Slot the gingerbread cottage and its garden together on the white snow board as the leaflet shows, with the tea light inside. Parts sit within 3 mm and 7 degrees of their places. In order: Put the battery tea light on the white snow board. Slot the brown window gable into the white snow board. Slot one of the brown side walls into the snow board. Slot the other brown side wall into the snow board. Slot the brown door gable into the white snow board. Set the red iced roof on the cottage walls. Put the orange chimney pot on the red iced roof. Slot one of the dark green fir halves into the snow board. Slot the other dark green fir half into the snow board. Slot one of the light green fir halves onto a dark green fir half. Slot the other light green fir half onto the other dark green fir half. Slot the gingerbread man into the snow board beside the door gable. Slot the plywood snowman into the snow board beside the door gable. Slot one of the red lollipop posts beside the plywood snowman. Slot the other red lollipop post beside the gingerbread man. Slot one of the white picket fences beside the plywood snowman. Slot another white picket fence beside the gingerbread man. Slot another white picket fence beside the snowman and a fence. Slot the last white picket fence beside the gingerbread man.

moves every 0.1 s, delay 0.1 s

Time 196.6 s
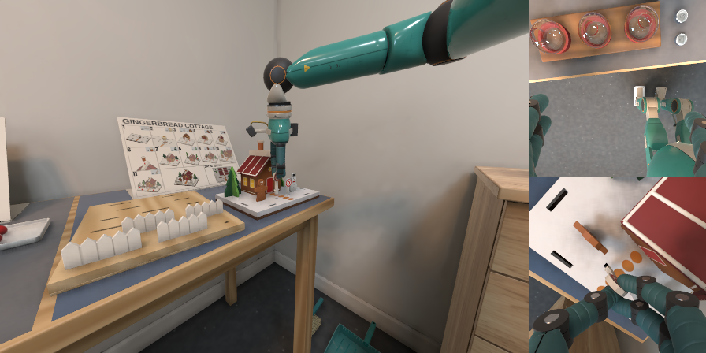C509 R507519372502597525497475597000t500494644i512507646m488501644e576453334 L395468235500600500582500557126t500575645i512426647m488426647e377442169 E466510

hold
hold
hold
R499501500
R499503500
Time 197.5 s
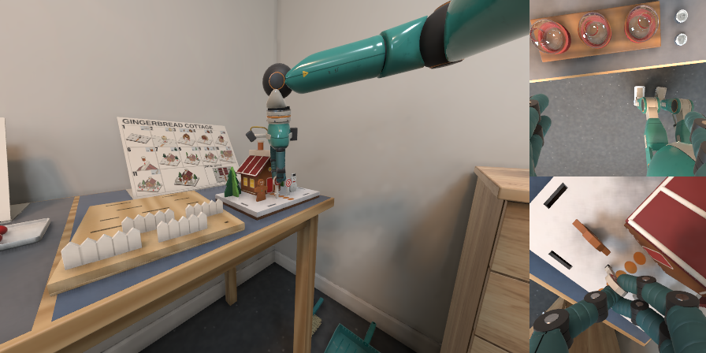C509 R507522372503597525496476597000t500494644i512507646m488501644e575454335 L395468235500600500582500557126t500575645i512426647m488426647e377442169 E466510

R500503500
hold
hold
hold
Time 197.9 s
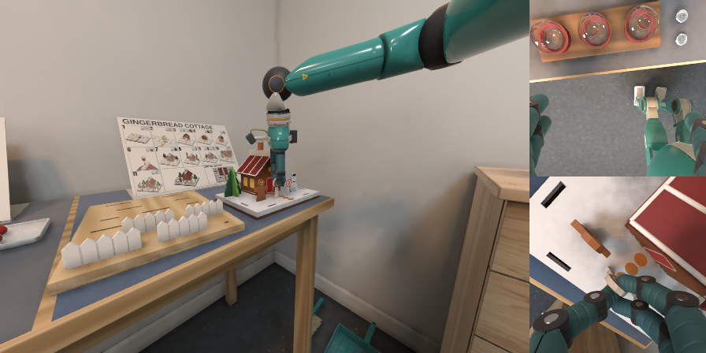C509 R507523372503597525496475597000t500493644i512507646m488501644e575455335 L395468235500600500582500557126t500575645i512426647m488426647e377442169 E466510

R500503500
R500506500
R500506500
R500505500
hold
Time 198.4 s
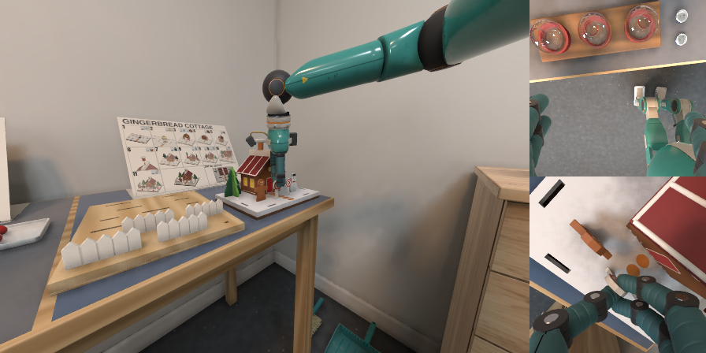C509 R507525372503597525496475597000t500494644i512507646m488501644e575455335 L395468235500600500582500557126t500575645i512426647m488426647e377442169 E466510

Rt500511495i500484492m500494497
Rt500513494i500482491m500492496
R500502500500500500500t500516492i500480489m500490495
Rt500513494i500484492m500492496
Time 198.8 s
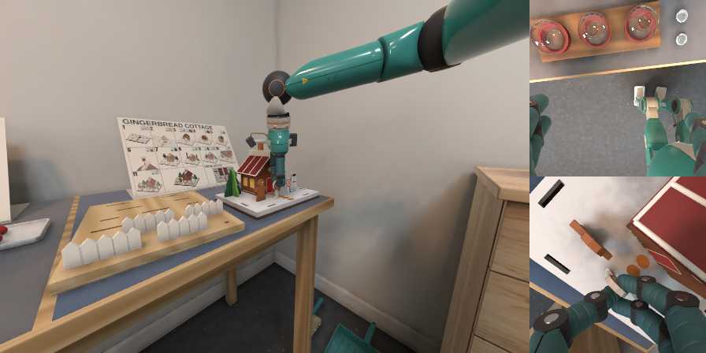C509 R507525372503597525496475597000t500494644i512507646m488500644e575455335 L395468235500600500582500557126t500575645i512426647m488426647e377443169 E466510

Rt500504498i500494498m500498499
Rt500499500i500501500m500502500
Rt500497500i500502500m500503500
Rt500496500i500503500m500504500
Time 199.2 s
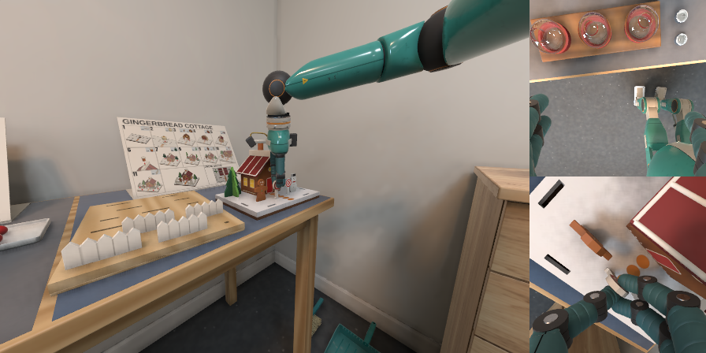C509 R507525372503597525496475597000t500493644i512509647m488501644e575455335 L395468235500600500582500557126t500575645i512426647m488426647e377443169 E466510

R500501500t500496500i500503499m500505500
Rt500493501i500507500m500511502
Rt500493501i500508500m500513503
Ri500505500
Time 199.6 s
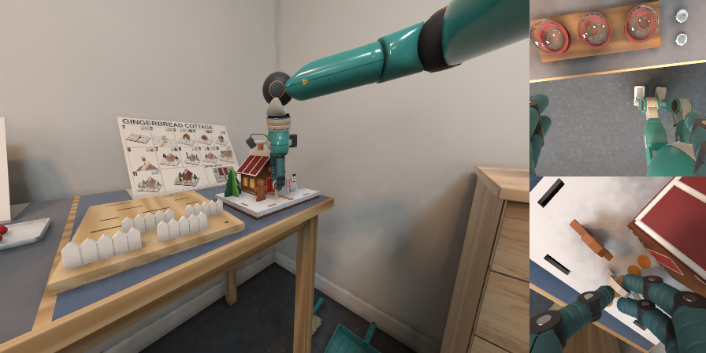C509 R507526372503597525496475597007t500487645i512514646m488508645e575456335 L395468235500600500582500557126t500575645i512426647m488426647e377442169 E466510

Ri500501500
hold
Rt500499500
R500499500
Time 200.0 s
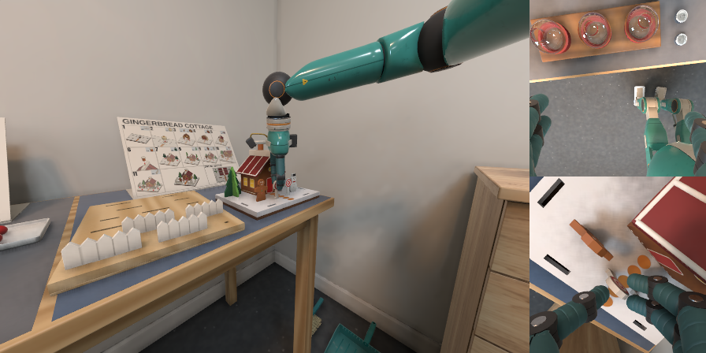C509 R507526372503597525496475597016t500483645i512517646m488516646e575456335 L395468235500600500582500557126t500575645i512426647m488426647e377442169 E466510

R500493500
R500486500
R499479499500503500500e500490498
R497474497500506501500
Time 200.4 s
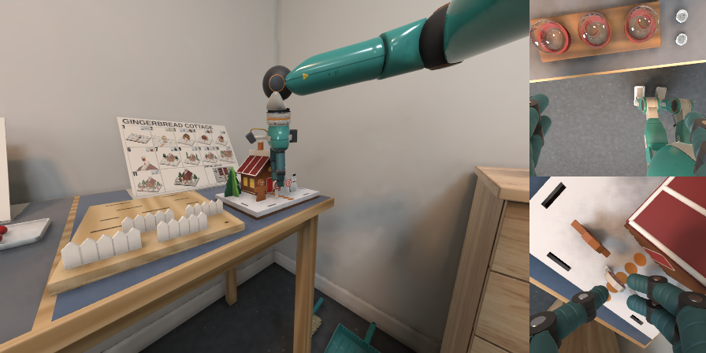C509 R507522372503597525496475597017t500483645i512517646m488516646e575455335 L395468235500600500582500557126t500575645i512426647m488426647e377442169 E466510

R494475496499509501500
R492481495499512501500
R489488494499515502500
R488493492499517502500
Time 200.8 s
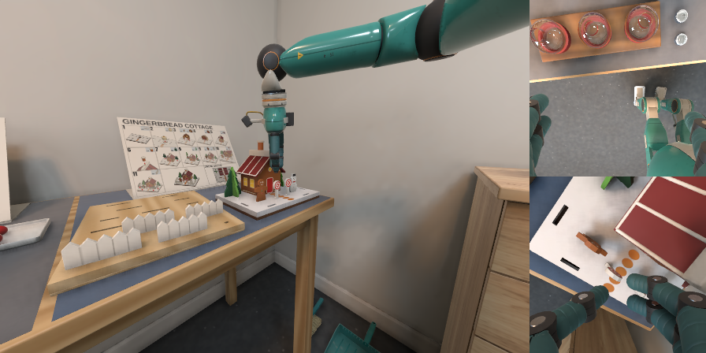C509 R504512370505597523512476596017t500483645i512517646m488516646e573451335 L395468235500600500582500557126t500575645i512426647m488426647e377442169 E466510

R488498492499518502500
R488501492499518502500
R488502492499518503500
R488502492500519503500
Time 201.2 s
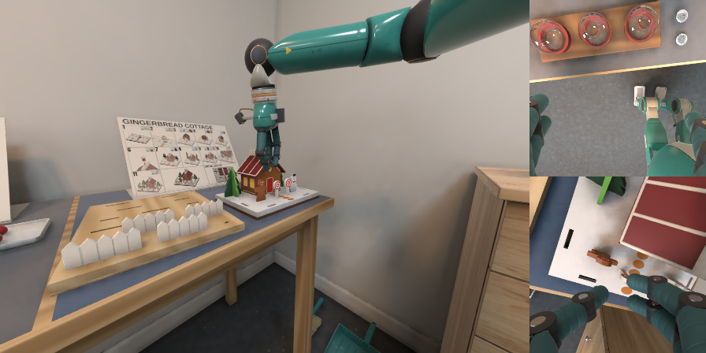C509 R499511366507598520538479590017t500483645i512517646m488516646e567451337 L395468235500600500582500557126t500575645i512426647m488426647e377442169 E466510

R488502492500519502500
R488502492500518502500e486499503
R488502492500518503500e489498502
R488503491501518503500e489499502
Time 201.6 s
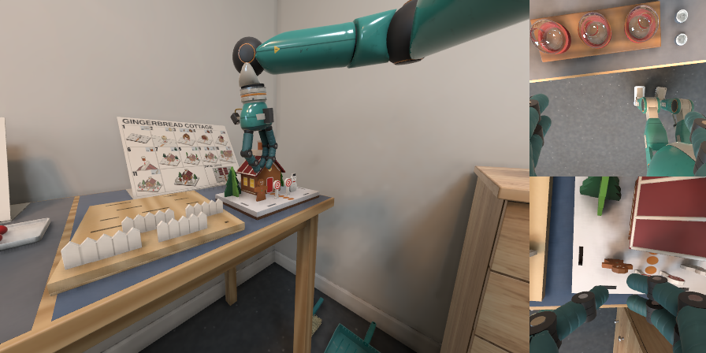C509 R494512363509598518562481576017t500483645i512517646m488516646e562451338 L395468235500600500582500557126t500575645i512426647m488426647e377442169 E466510

R488502492501519502500
R488502492501519502500
R488502492501518503500
R488503491501518503500
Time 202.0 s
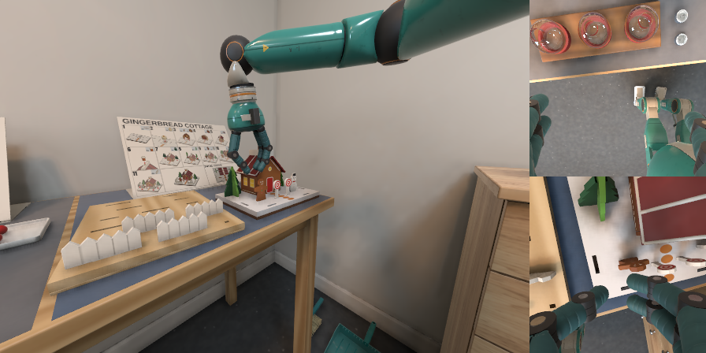C509 R489513359510598516582483555017t500483645i512517646m488516646e557451339 L395468235500600500582500557126t500575645i512426647m488426647e377442169 E466510

R489502492501519502500
R488502492501519502500
R488502492501518502500
R488502491501518502500
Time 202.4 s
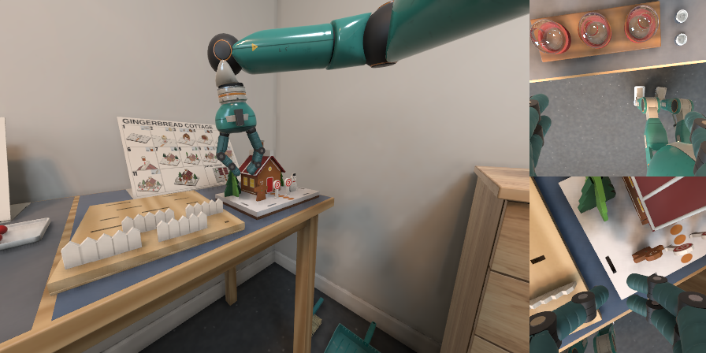C509 R483514355510598515594486530017t500483645i512517646m488516646e552452340 L395468235500600500582500557126t500575645i512426647m488426647e377442169 E466510

R488502491502518502500
R488502492502518502500
R488503492502519501500
R488503492502519501500e485496499
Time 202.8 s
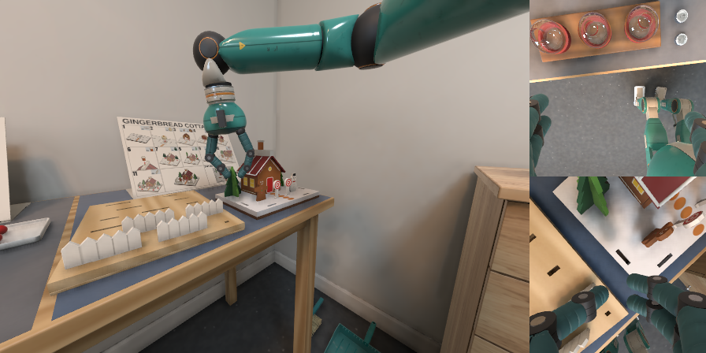C509 R478515352511598514599488503017t500483645i512517646m488516646e547453340 L395468235500600500582500557126t500575645i512426647m488426647e377442169 E466510

R488502491502518501500e485496499
R488501492503518501500
R488502492503519501500
R489504492502519501500
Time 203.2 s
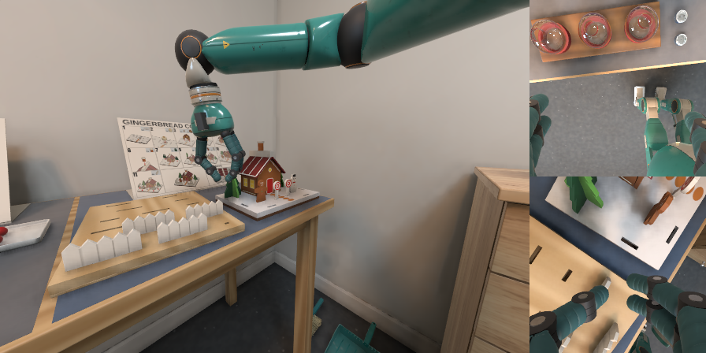C509 R473516348514598514596490475017t500483645i512517646m488516646e540452340 L395468235500600500582500557126t500575645i512426647m488426647e378443169 E466510

R488502492502518501500
R487502492502518500500
R488502491503518500500
R488504491503518500500
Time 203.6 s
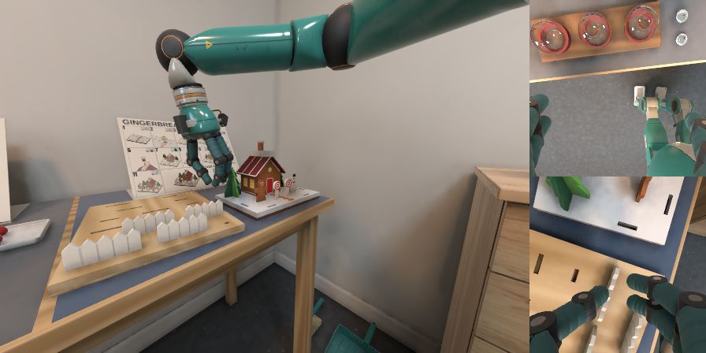C509 R468517344517598513586492449017t500483645i512517646m488516646e533453339 L395468235500600500582500557126t500575645i512426647m488426647e377443169 E466510

R488507492502518500500
R489511493502517500500
R491516494502515500500
R493520495502512500500
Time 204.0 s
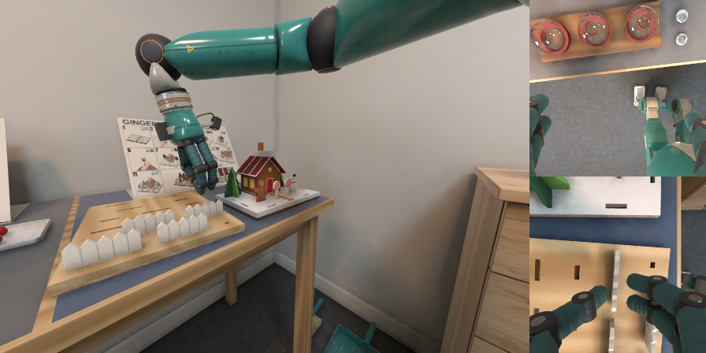C509 R463521341520597512569494428017t500483645i512517646m488516646e526455338 L395468235500600500582500557126t500575645i512426647m488426647e377443169 E466510

R495522496501508500500
R497521498500504500500
R499518499
R500512500
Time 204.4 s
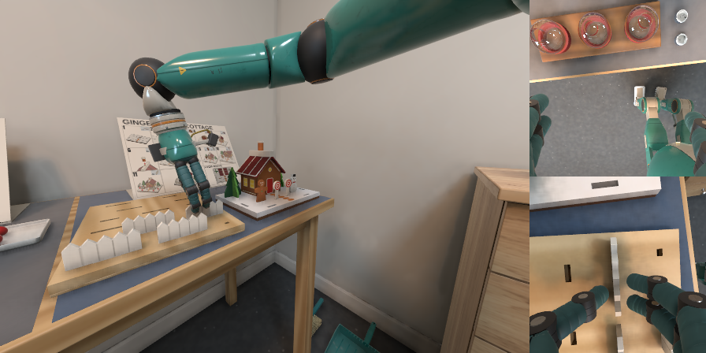C509 R461530340522597511561495421017t500483645i512517646m488516646e522460338 L395468235500600500582500557126t500575645i512426647m488426647e377443169 E466510

R500507500
hold
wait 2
Rt500504500i500496500m500495500
hold
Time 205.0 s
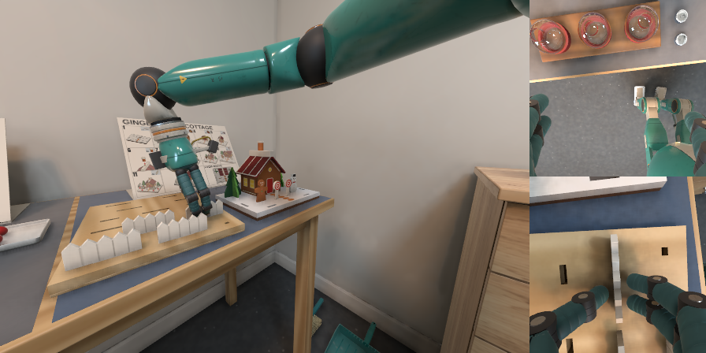C509 R461533340521597511562495421017t500483645i512517646m488516646e522462338 L395468235500600500582500557126t500575645i512426647m488426647e378443169 E466510

Rt500504500i500496500m500495500
Rt500504500i500496500m500495500
Rt500504500i500496500m500495500
Rt500504500i500496500m500495500
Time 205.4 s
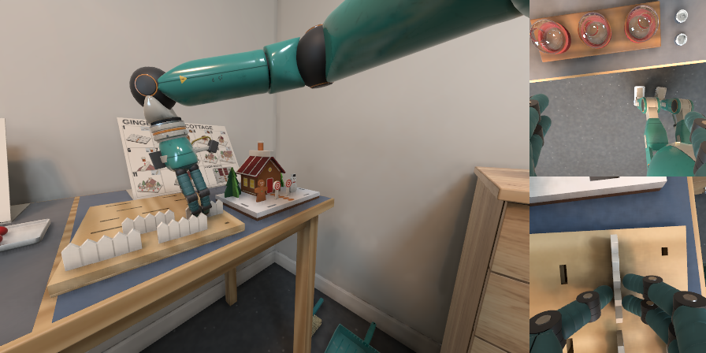C509 R461533340521597511562495421007t500487645i512512646m488511647e522462338 L395468235500600500582500557126t500575645i512426647m488426647e377443169 E466510

Rt500499500i500495500m500499500
Rt500499500i500498500
Rt500511495i500493497m500491496
Rt500523489i500486493m500483492
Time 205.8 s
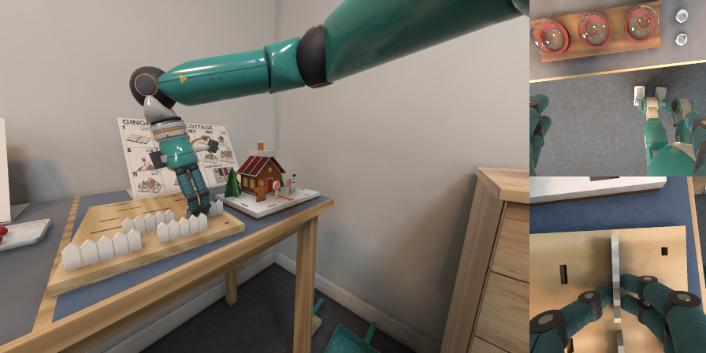C509 R461533340521597511562495421004t500487646i512509647m488509647e522462338 L395468235500600500582500557126t500575645i512426647m488426647e377443169 E466510

Rt500529483i500480489m500477488
hold
R500497500i500480489
R500492500
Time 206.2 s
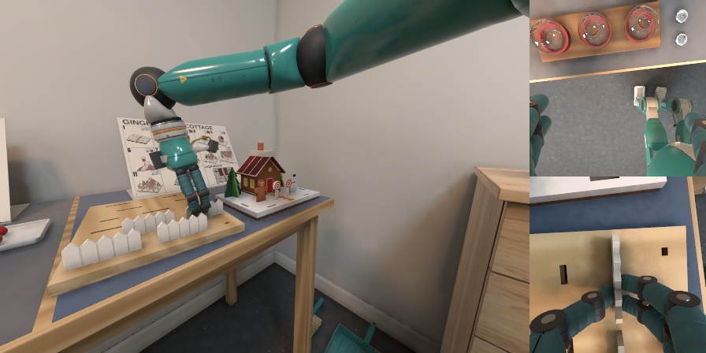C509 R461533340521597511562495421000t500491645i512508646m488507646e522462338 L395468235500600500582500557126t500575645i512426647m488426647e377443169 E466510

R500487500
R500484500
R502478502500499500500
R506471505500496500500
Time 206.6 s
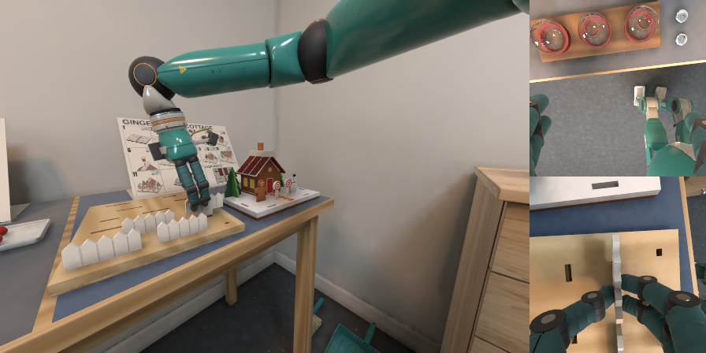C509 R461528340521597511562495421000t500491645i512508646m488507646e522459337 L395468235500600500582500557126t500575645i512426647m488426647e377443169 E466510

R512466510500492500500e515479500 Le500501500
R520465516500487499500
R525468520500483499500
R528474522500482499500
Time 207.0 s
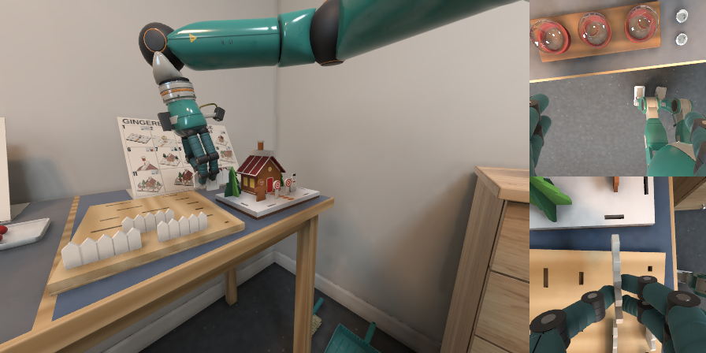C509 R467514344520597513571495429000t500491645i512508646m488507646e529451338 L395468235500600500582500557126t500575645i512426647m488426647e378442169 E466510

R529480523500482500500
R528483523500481500500
R528484523500481499500
R528484523500482499500
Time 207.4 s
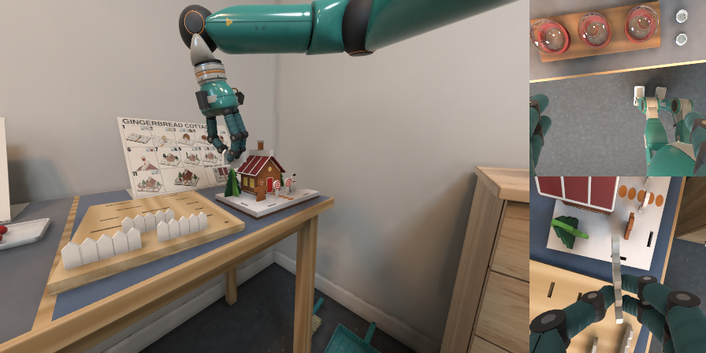C509 R479504354516597519587495451000t500491645i512508646m488507646e543447339 L395468235500600500582500557126t500575645i512426647m488426647e377442169 E466510

R528484523500482499500
R528485523500481499500
R529485523500481499500e530493493
R529485523500481500500e529493492
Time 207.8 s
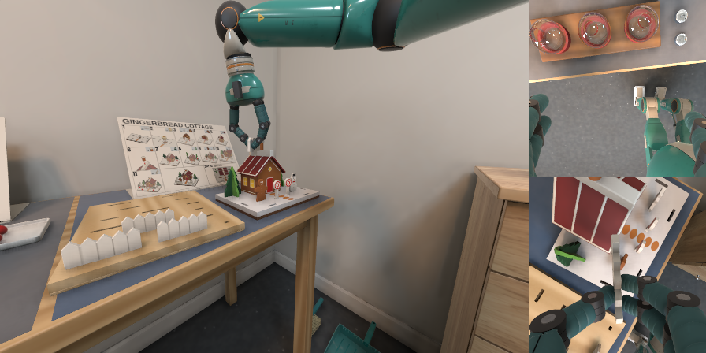C509 R491497364512597522597494477000t500491645i512508646m488507646e557446338 L395468235500600500582500557126t500575645i512426647m488426647e377442169 E466510

R528484523500481500500e527499493
R528485523500481499500e524500493
R529485523500482499500
R528484523500482500500
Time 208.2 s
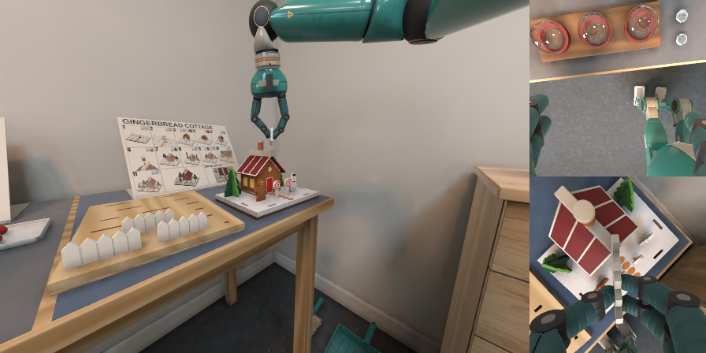C509 R503491374506597525600493506000t500491645i512508646m488507646e569444334 L395468235500600500582500557126t500575645i512426647m488426647e377442169 E466510

R529484523500481500500
R529485523500481499500
R528488523501481499500
R527493522501482499500
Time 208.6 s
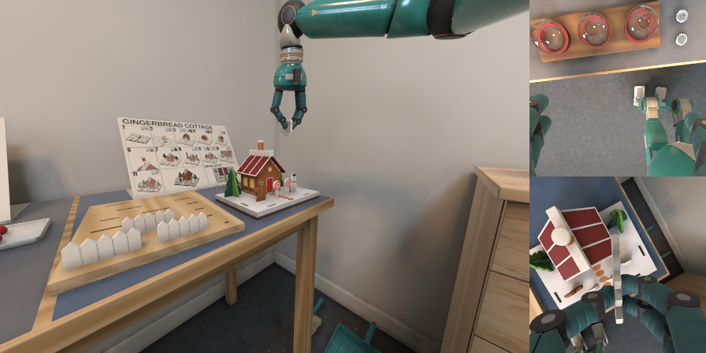C509 R515484384499597525594492532000t500491645i512508646m488507646e577444331 L395468235500600500582500557126t500575645i512426647m488426647e377442169 E466510

R525504520500483499500
R522516518500485500500
R518529515500488500500
R515541512501490500500
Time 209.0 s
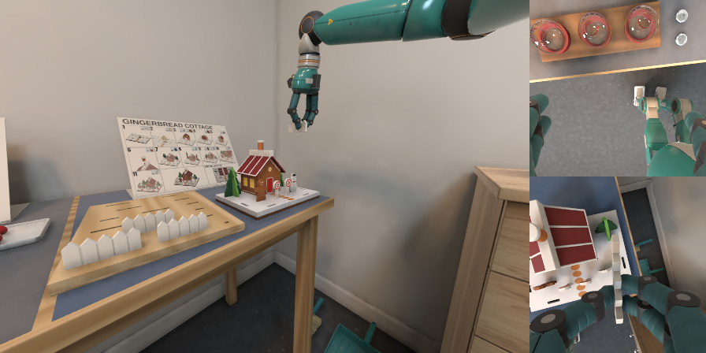C509 R526485393494597525583491555000t500491645i512508646m488507646e582446329 L395468235500600500582500557126t500575645i512426647m488426647e377442169 E466510

R511548509501493500500
R508551506500495500500
R505550504500497500500e503507500
R503547502500498500500
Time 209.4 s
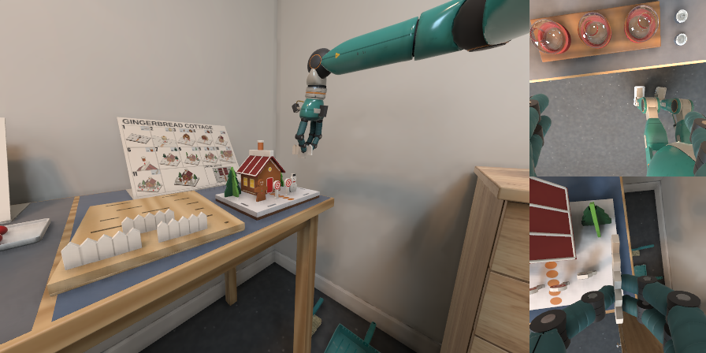C509 R531505398492597524576491564000t500491645i512508646m488507646e586451329 L395468235500600500582500557126t500575645i512426647m488426647e377442169 E466510

R501539501
R501531500t500525485i500479489m500477488
R500522500
R500515500
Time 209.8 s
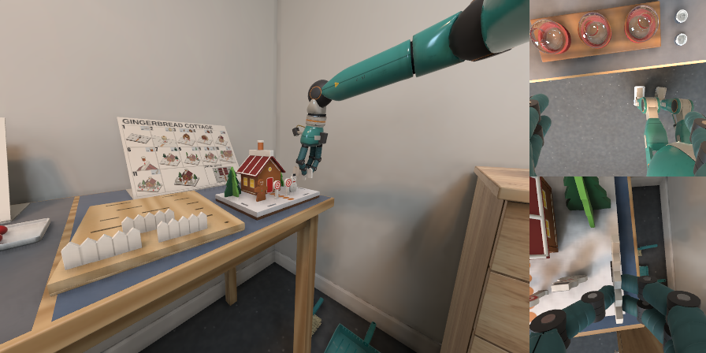C509 R532522398491597524575491566000t500491645i512508646m488507646e586454329 L395468235500600500582500557126t500575645i512426647m488426647e377442169 E466510

R500508500
R500503500
hold
R500500500
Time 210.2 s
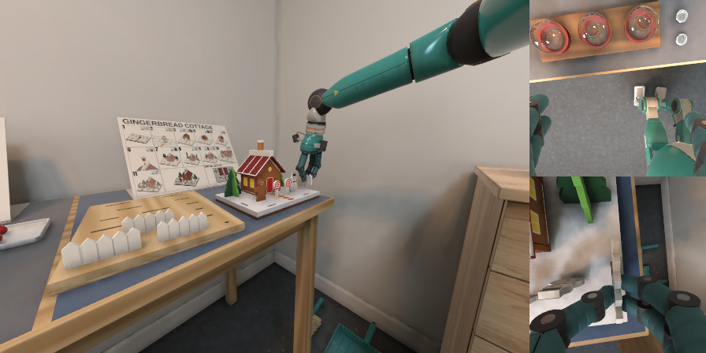C509 R532526398491597524575491566000t500491645i512508646m488507646e586455330 L395468235500600500582500557126t500575645i512426647m488426647e377442169 E466510

hold
R500500500500499500500
hold
R500501500501498500500
R500501500501498500500
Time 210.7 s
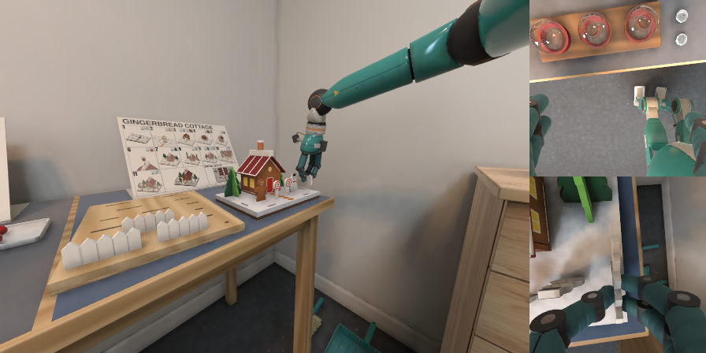C509 R532526398491597524574491566000t500491645i512508646m488507646e586455330 L395468235500600500582500557126t500575645i512426647m488426647e377442169 E466510

R500503500500498500500
R500505500
R500507500
R500507500
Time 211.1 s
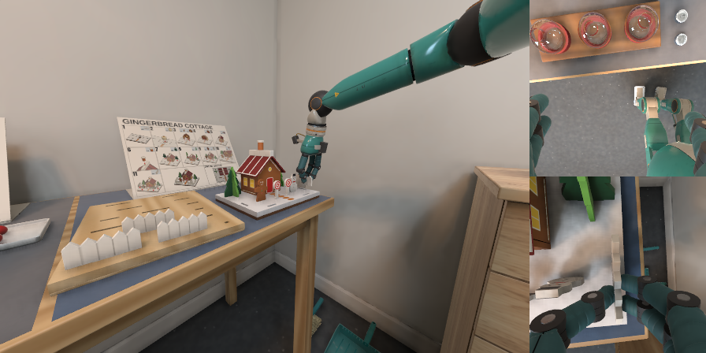C509 R532528398490597524572490568000t500491645i512508646m488507646e586455330 L395468235500600500582500557126t500575645i512426647m488426647e377442169 E466510

R500505500
hold
hold
hold
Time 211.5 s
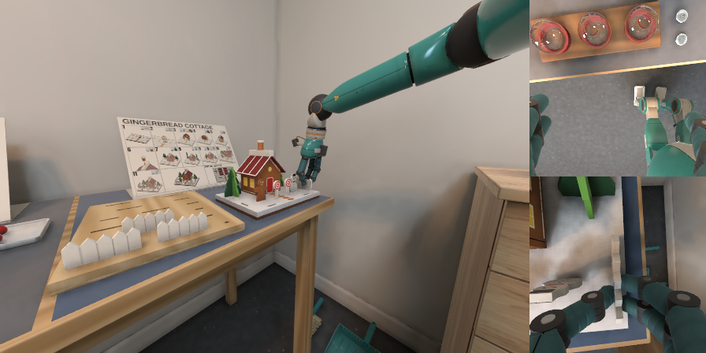C509 R532530398490597524572490568000t500491645i512508646m488507646e586456330 L395468235500600500582500557126t500575645i512426647m488426647e377442169 E466510

R500503500
R500505500
R500505500
R500504500
R501503500
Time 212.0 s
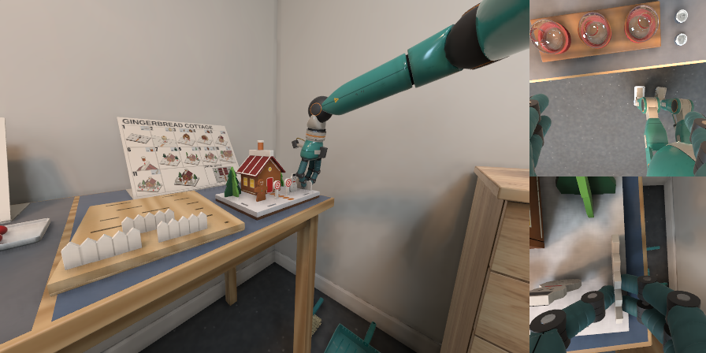C509 R532531398490597524572490568000t500491645i512508646m488507646e585456330 L395468235500600500582500557126t500575645i512426647m488426647e377442169 E466510

hold
R501502500500500500500
hold
Rt500520490i500484492m500482492
Rt500507497i500494498m500494498
Rt500499500i500501500m500501500
Rt500498500i500502500m500502500
R500503500t500497500i500503500m500503500
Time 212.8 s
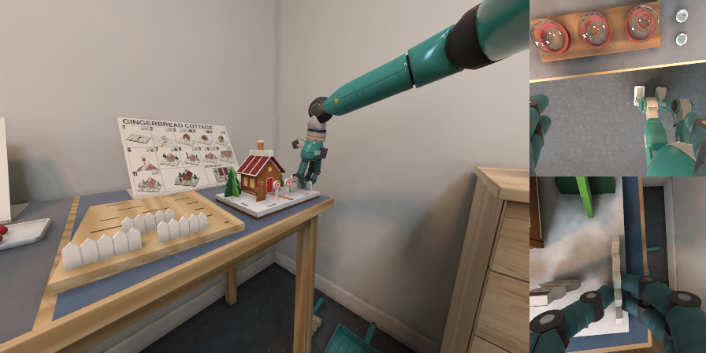C509 R532531398490596525572490568003t500489645i512509647m488509647e586456330 L395468235500600500582500557126t500575645i512426647m488426647e378442169 E466510

Rt500497500i500504500m500504500
R500500500t500494500i500506500m500507500
Rt500496500
hold
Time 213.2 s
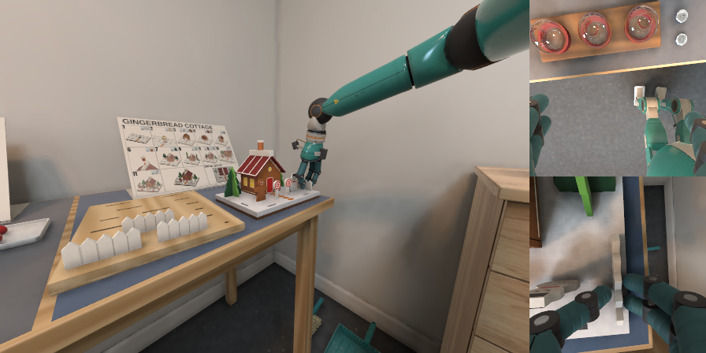C509 R532532398490596524572490568013t500484645i512514646m488514647e585457330 L395468235500600500582500557126t500575645i512426647m488426647e377442169 E466510

Rt500499500
R500499500
R500494500
R500487500
R498478499500501500500
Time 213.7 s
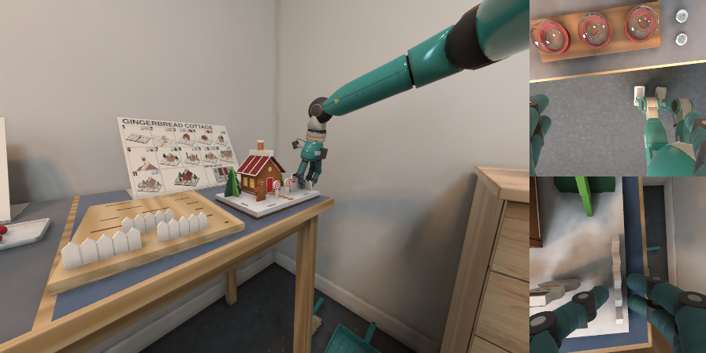C509 R532531398490596524572490568017t500483645i512516646m488517647e586456330 L395468235500600500582500557126t500575645i512426647m488426647e377442169 E466510

R496471497500502500500
R491465493499505500500
R485463488499508499500
R477468482499511499500
